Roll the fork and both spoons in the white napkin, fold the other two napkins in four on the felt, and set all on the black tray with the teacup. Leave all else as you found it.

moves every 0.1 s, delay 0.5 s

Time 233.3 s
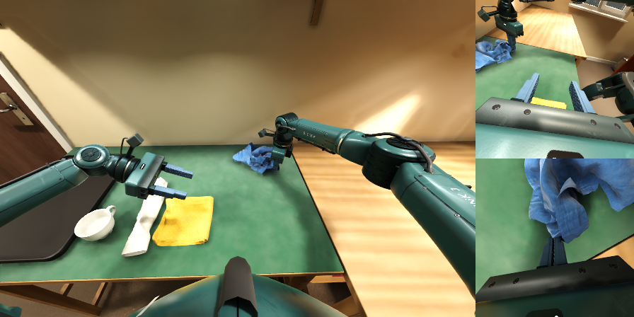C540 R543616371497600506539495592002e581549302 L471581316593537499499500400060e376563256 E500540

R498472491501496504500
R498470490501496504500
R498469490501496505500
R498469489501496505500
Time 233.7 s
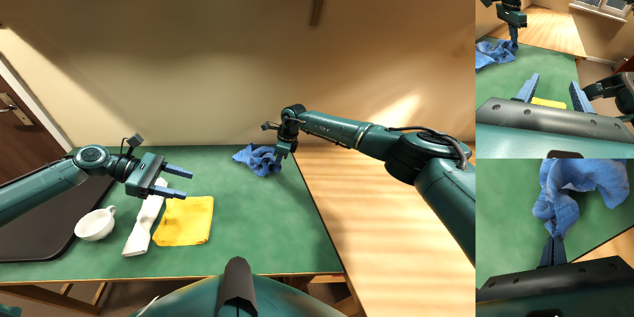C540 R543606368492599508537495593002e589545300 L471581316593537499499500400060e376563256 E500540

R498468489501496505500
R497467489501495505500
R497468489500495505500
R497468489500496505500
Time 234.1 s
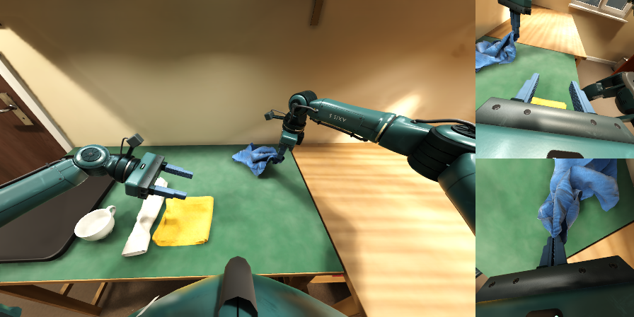C540 R542593363485598510532495595002e595540297 L471581316593537499499500400060e376563256 E500540

R498468488500496505500
R498468488500496505500
R498468488500496505500
R498468487500496505500e506486494
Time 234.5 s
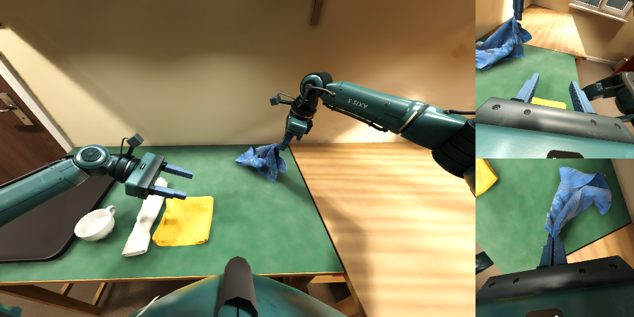C540 R541579358477597510525496597002e600536294 L471581316593537499499500400060e376563256 E500540

R497466486499496505500e504486495
R497464486499496505500
R498465486499495505500
R498465485499495505500
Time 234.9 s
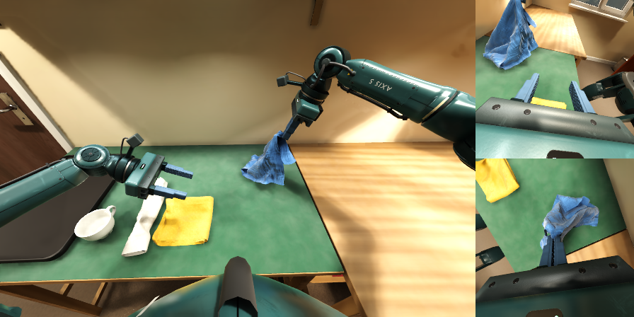C540 R540565353469595509520497598002e603532292 L471581316593537499499500400060e376563256 E500540

R497468485498496505500
R497471485498496505500
R498476485499497504500
R499479486500498502500
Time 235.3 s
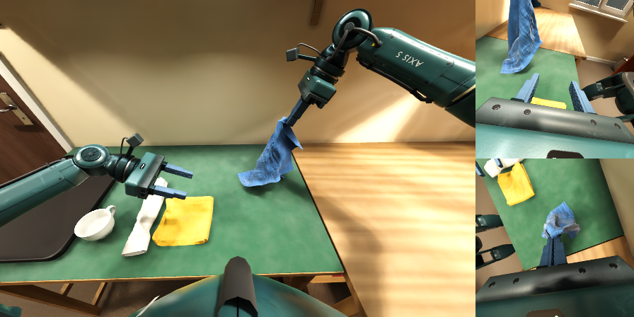C540 R539549347461592506513499599002e605526290 L471581316593537499499500400060e376563256 E500540

R498484486500498501500
R498487485500498502500
R499489485500498501500
R499489484500498501500
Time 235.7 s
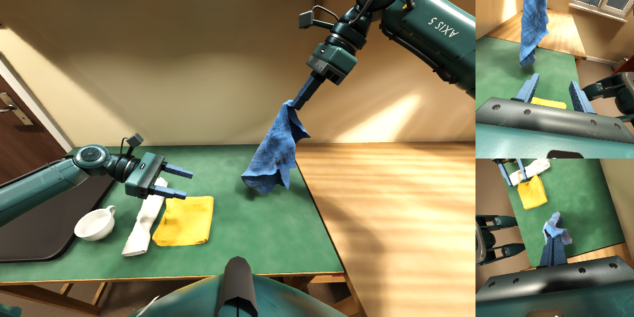C540 R538536340454589501507502600002e606523288 L471581316593537499499500400060e376563256 E500540

R499490484
R499491485500499501500
R499491485500499501500
R499492485501499501500
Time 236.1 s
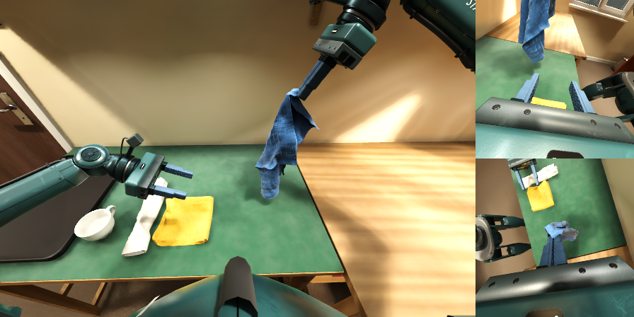C540 R537529334452588500504502600002e607521287 L471581316593537499499500400060e376563256 E500540

R499493486
R499494488500499501500
R500495490
R500496492
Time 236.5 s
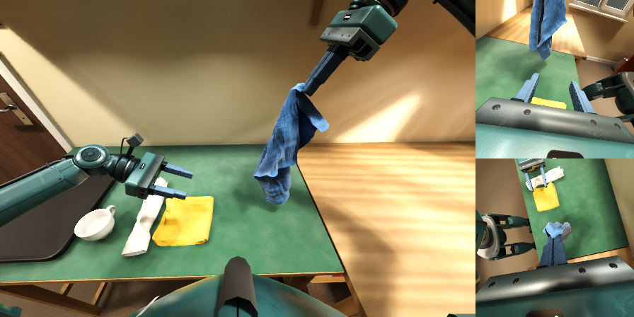C540 R536525327451587500502502600002e609520285 L471581316593537499499500400060e376563256 E500540

R499497494501499500500
R499498496
hold
hold
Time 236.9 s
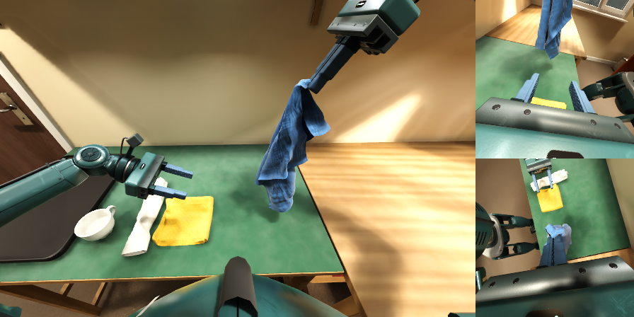C540 R536522321450587500501501600002e611519283 L471581316593537499499500400060e376563256 E500540

hold
hold
hold
hold
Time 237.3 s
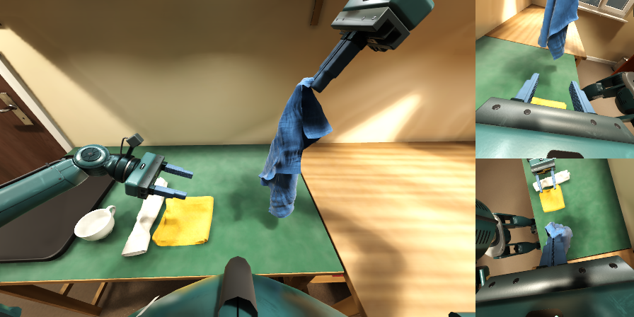C540 R536520318450587500500500600002e611519282 L471581316593537499499500400060e376563256 E500540

hold
hold
hold
hold
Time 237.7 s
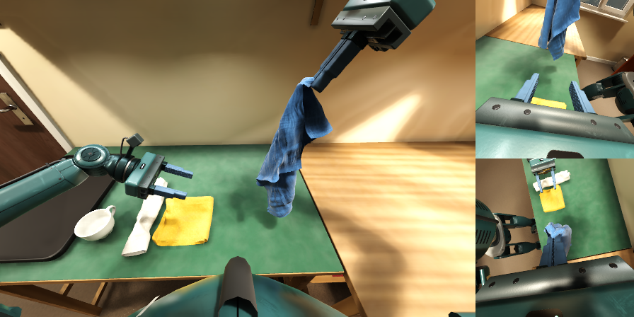C540 R536520318450587500500500600002e611519282 L471581316593537499499500400060e376563256 E500540

hold
hold
hold
hold
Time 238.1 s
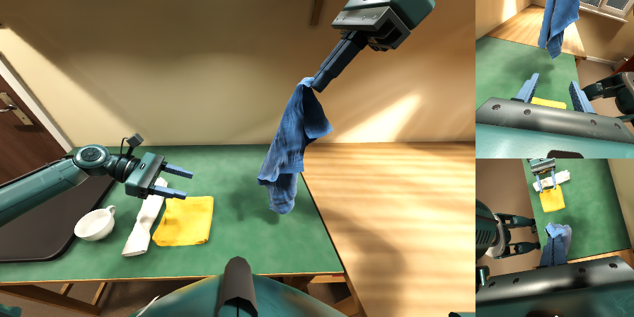C540 R536520318450587500500500600002e611519282 L471581316593537499499500400060e376563256 E500540

hold
hold
hold
hold
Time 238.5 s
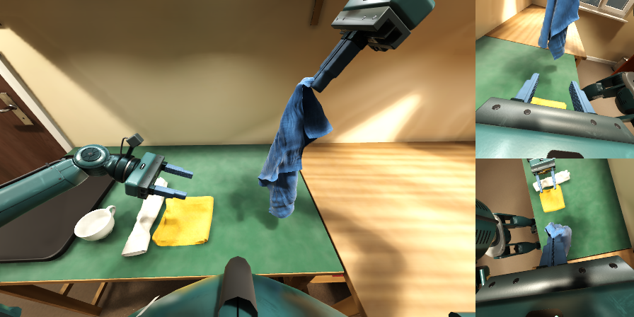C540 R536520318450587500500500600002e611519282 L471581316593537499499500400060e376563256 E500540

hold
hold
hold
hold
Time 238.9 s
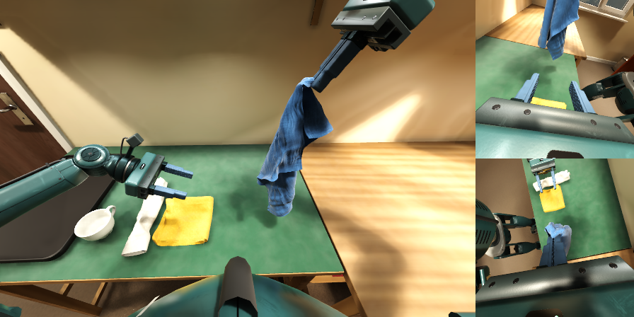C540 R536520318450587500500500600002e611519282 L471581316593537499499500400060e376563256 E500540

hold
hold
hold
hold
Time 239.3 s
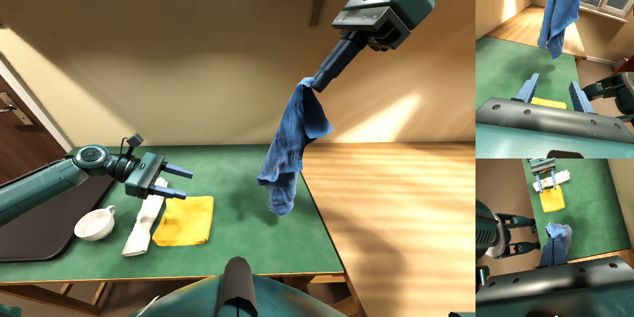C540 R536520318450587500500500600002e611519282 L471581316593537499499500400060e376563256 E500540

hold
hold
hold
hold
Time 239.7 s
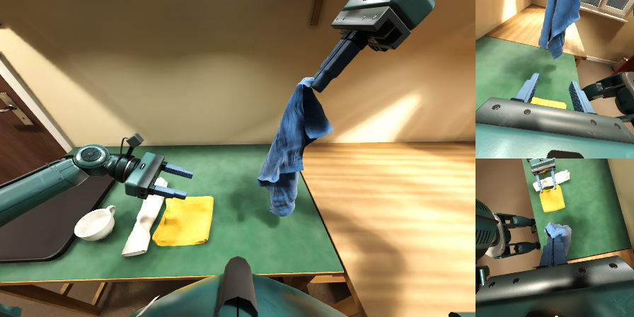C540 R536520318450587500500500600002e611519282 L471581316593537499499500400060e376563256 E500540

hold
hold
hold
R500500500499502500500
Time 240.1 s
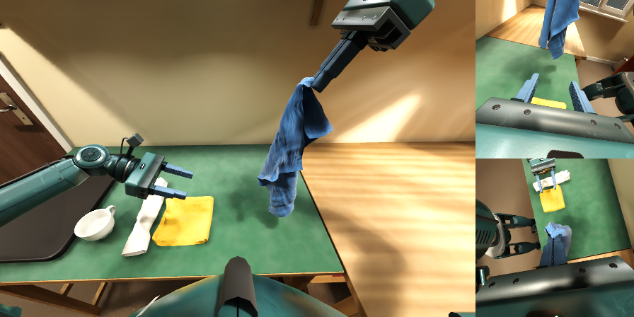C540 R536520318450587500500500600002e611519282 L471581316593537499499500400060e376563256 E500540

R500500500498503500500
R500500499497505499500e501495497 L501499500
R500500499496508499500
R500500498495510499500 L502498500500500499500
R500500498493511498500 L502498500
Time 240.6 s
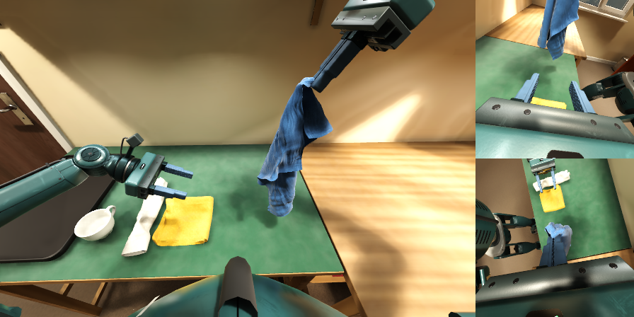C540 R536521318450587500501501600002e611519282 L471581316593537499499500400060e376563256 E500540

R499500499493512498500 L502498500
R499500499493513499500 L503497501500500499500
R499500498493513500500 L503497501
R500500498493513500500 L503497500500499499500
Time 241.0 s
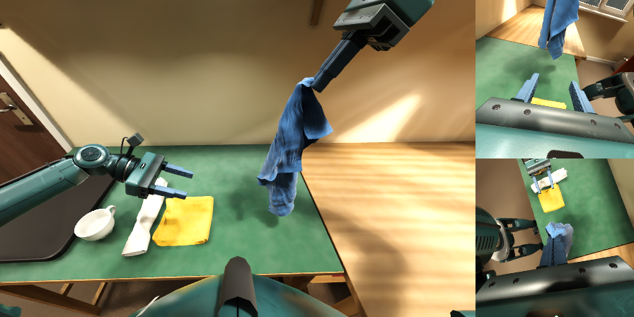C540 R536520318451587501513506599002e611517281 L472581316593537499499500400060e376564256 E500540

R499500499493513499500 L503496500
R499500499494513499500 L504496501500500499500
R499500498493514499500 L504496501
R499500498492515498500 L504496500500500499500
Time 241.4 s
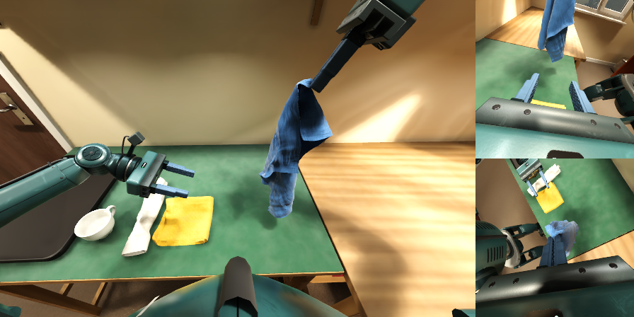C540 R536520317453588500531517593002e611515281 L473580317593536499499500400060e377564257 E500540

R499499498492516498500 L504496500500500498500
R499499499492516499500 L505496501
R499500499492516499500 L505495501500500499500
R500500499492516499500 L505495500500500498500
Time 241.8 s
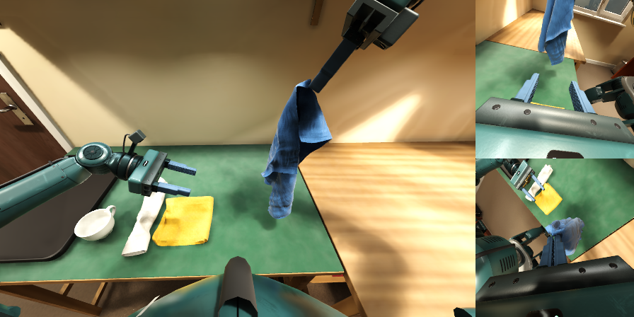C540 R535521317454589500550526583002e611514280 L474578317594535499499500400060e377564257 E500540

R500500499493516499500 L505495500
R500500500493515500500 L505495501500500499500
R500500500492515500500e501494496 L505495501500500498500
R500500500492515500500 L505495501
